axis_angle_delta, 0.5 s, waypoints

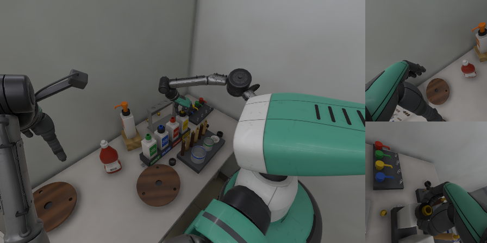R 546 -213 185, 0 -1 -100, -58 -82 0, 32, tips 14 22 124, 24 69 125, 6 70 125, -10 43 56, -22 42 51. L 482 352 471, 0 -1 -100, -100 0 0, 96, tips 15 12 123, 21 -106 124, 4 -106 125, -13 -107 122, -28 -104 102. Base. Camera 97 348 800, 45 -57 -69, -74 -67 7

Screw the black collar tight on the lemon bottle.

right position: -0.1 0.0 0.0; rotation: -0.01 0.00 -1.00 11.8; gripper: 1.7; thumb: 0.3 1.5 -0.3; index: -0.1 -0.8 -0.2; middle: 0.0 -0.8 -0.2; ring: 0.0 0.0 0.0; little: 0.0 0.0 0.0
left position: 0.0 0.0 0.0
base: 0.0 0.0 0.0
